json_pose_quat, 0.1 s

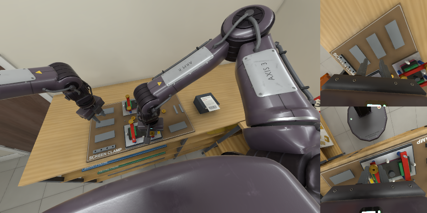R 347 -39 92, 0 0 -100, 26 97 0, 27. L 496 211 118, 0 0 -100, 80 -60 0, 34. Base. Camera 127 -19 622, 57 -16 -81, -27 -96 0
{"right": {"position": [0.347, -0.039, 0.092], "rotation": [0.000, 0.130, 0.991, 0.001], "gripper": 0.027}, "left": {"position": [0.496, 0.211, 0.118], "rotation": [0.002, -0.894, -0.448, 0.000], "gripper": 0.034}, "base": [0.000, 0.000, 0.000]}

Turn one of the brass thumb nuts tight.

{"right": {"position": [0.346, -0.039, 0.087], "gripper": 0.000}}
